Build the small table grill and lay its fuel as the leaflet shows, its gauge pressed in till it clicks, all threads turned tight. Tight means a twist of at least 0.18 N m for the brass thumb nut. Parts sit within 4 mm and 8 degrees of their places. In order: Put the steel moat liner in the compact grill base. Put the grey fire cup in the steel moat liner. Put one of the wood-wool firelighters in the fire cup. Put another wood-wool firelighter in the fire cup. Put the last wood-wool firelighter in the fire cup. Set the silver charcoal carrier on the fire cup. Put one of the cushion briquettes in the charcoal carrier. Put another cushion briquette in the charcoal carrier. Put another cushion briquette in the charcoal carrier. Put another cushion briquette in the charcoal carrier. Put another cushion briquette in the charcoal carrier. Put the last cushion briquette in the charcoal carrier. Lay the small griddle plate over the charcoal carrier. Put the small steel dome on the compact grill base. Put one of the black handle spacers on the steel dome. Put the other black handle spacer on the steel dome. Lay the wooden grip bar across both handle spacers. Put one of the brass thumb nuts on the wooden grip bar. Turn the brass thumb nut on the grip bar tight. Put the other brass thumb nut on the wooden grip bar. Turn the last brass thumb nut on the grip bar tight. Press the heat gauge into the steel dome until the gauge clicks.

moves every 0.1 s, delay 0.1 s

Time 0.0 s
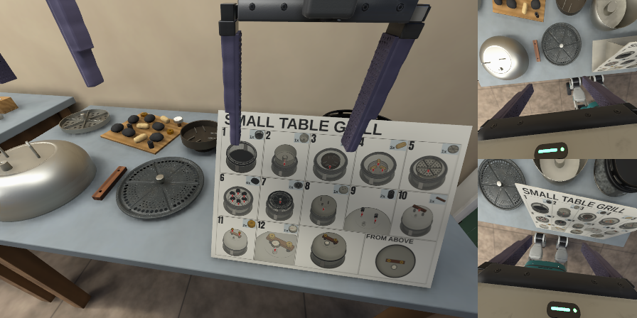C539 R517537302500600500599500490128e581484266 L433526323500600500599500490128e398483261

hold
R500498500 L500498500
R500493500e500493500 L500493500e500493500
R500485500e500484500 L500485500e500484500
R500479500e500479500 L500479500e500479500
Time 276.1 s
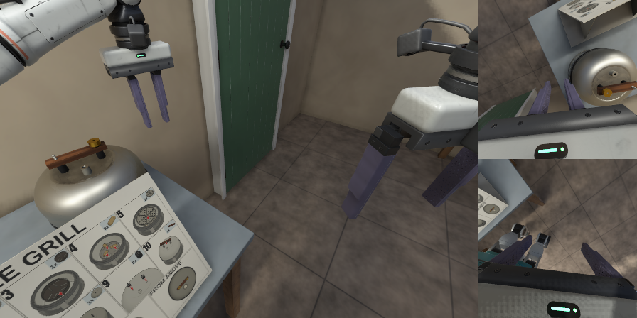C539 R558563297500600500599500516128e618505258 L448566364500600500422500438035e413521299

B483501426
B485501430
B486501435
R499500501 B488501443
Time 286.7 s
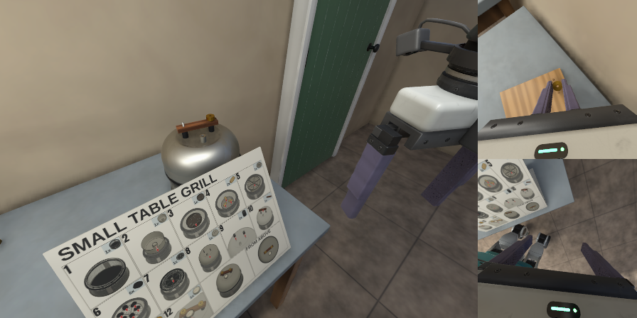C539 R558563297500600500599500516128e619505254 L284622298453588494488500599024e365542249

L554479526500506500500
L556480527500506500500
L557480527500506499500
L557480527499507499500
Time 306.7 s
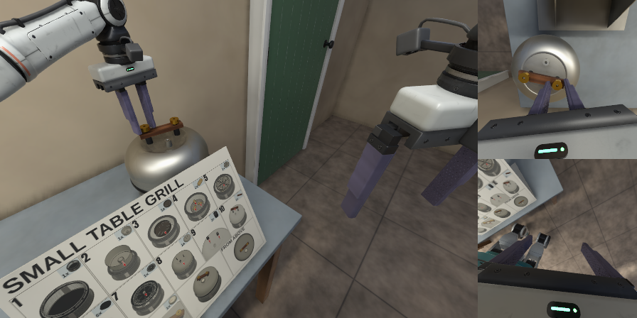C539 R558563297500600500599500516128e618505254 L436574370500600500451500413034e414525301

L500500500500447500500
L500500500500447500500e500497500
L499500500499448500500
L500499500500448500500
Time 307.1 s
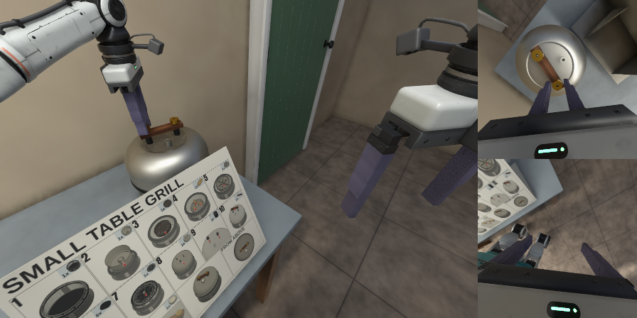C539 R558563297500600500599500516128e618505254 L435574370500600500528500404034e414526301

L501500500500448500500
L500500500500448500500
L500500500500448500500
L500501500500447500500e500498501
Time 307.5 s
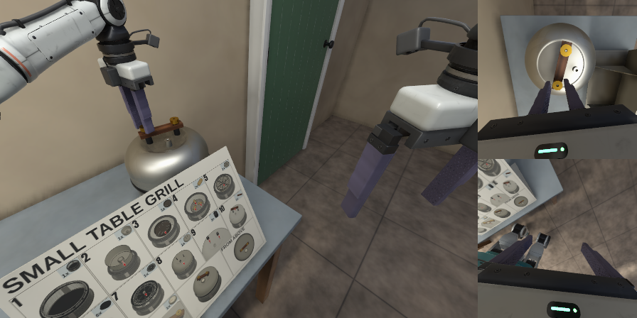C539 R558563297500600500599500516128e618505254 L436574370500600500587500451034e414526301

L500500500499447500500
L500499500500448500500
L500500500500448500500
L499501500500448500500
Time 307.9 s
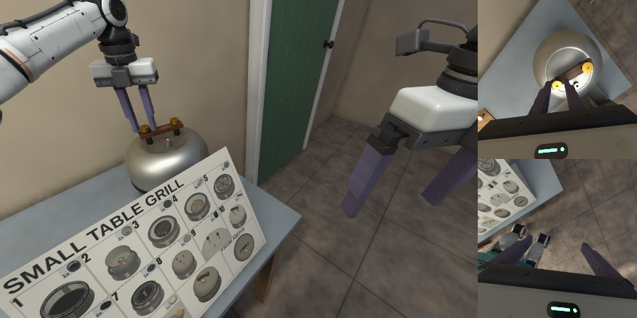C539 R558563297500600500599500516128e618505254 L436574370500600500596500527034e414526301

L500500500500448500500e499498498
L501500499500447500500
L500499500500447500500
L500500500500448500500
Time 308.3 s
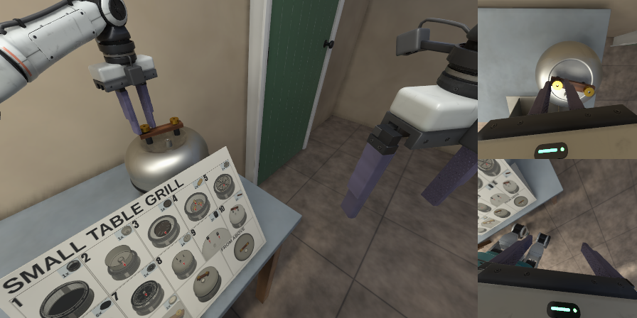C539 R558563297500600500599500516128e618505254 L436574370500600500557500582034e414526301

L500500500500448500500
L500500500500448500500e499499499
L500500500500448500500
L500500500500451500500
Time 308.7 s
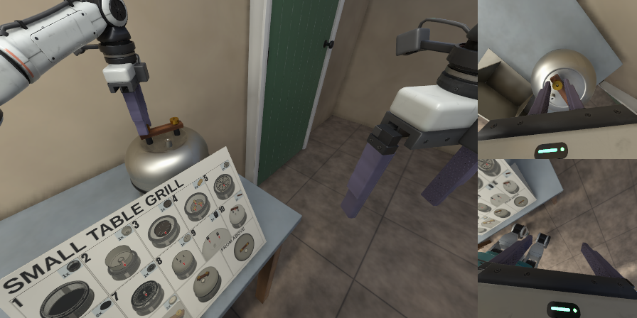C539 R558563297500600500599500516128e618505254 L436574370500600500473500596034e415526301

L500501500500469500500
hold
hold
L500500500500500500482
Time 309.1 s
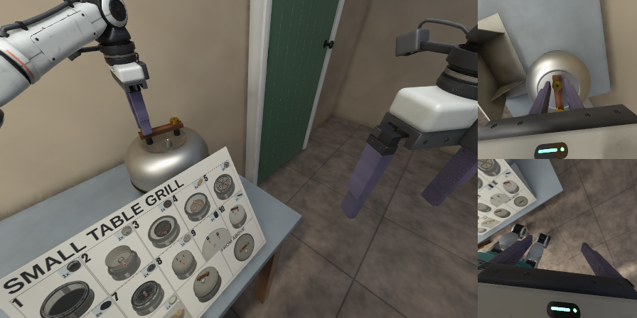C539 R558563297500600500599500516128e618505254 L436574370500600500439500580034e415527301

hold
hold
hold
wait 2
L500500500500504500500
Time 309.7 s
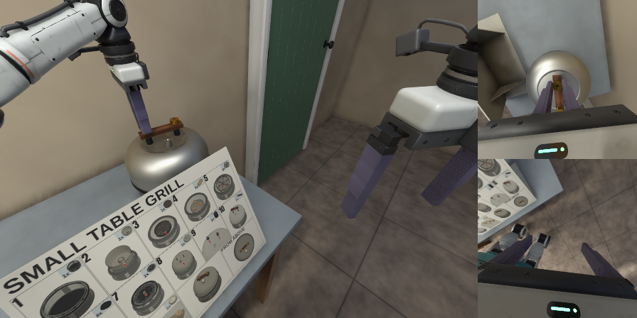C539 R558563297500600500599500516128e619505254 L436574370500600500439500580023e415527301

L500500500500522500500
L500500500500541500490e499497498
L500500500500550500500
L500500500500552500500
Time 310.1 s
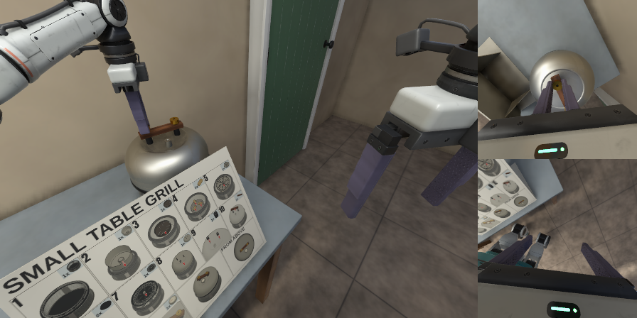C539 R558563297500600500599500516128e619505254 L436574370500600500477500597023e414526301

L500499500500553500500
L500499500500553500500
L500499500500552499500
L500499500500552499500e499497499
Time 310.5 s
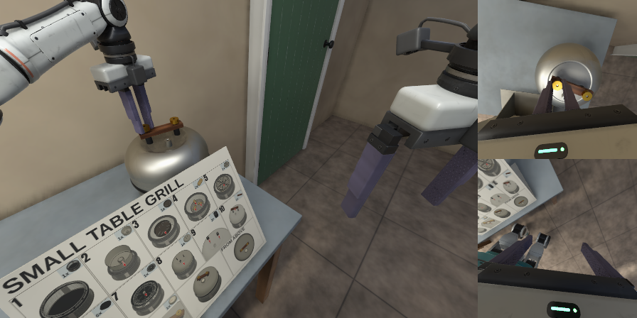C539 R558563297500600500599500516128e618505254 L436574370500600500552500585023e414526301

L500499500500553500500
L500499500500553500500
L500499500500552500500
L500499500500552500500
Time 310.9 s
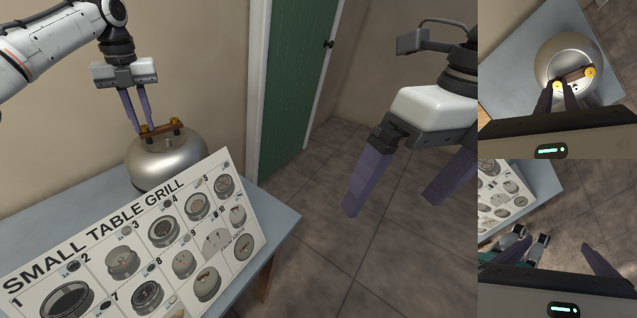C539 R558563297500600500599500516128e618505254 L436574370500600500597500523023e414526301

L500499500500553500500
L500499500500553500500e500497500
L500499499500552500500
L500499499500552500500
